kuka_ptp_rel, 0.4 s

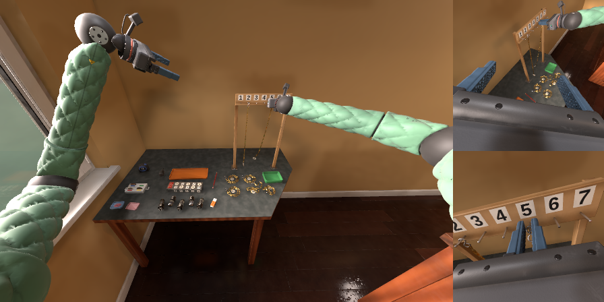R joints 93 38 -93 85 -162 41 79, 1102 -187 562, 97 11 -19, 11 -99 0, 12. L joints 63 44 -16 113 -101 84 -16, 772 273 761, 64 -62 -45, -77 -55 -34, 110. Torso joints 820. Camera 156 9 819, 83 7 -55, 9 -100 0

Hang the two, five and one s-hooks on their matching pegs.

R: PTP_REL {A1 -0.06, A2 -0.25, A3 -0.03, A4 -0.42, A5 -0.05, A6 -0.18, A7 0.03}
R: GRIP(0.2)
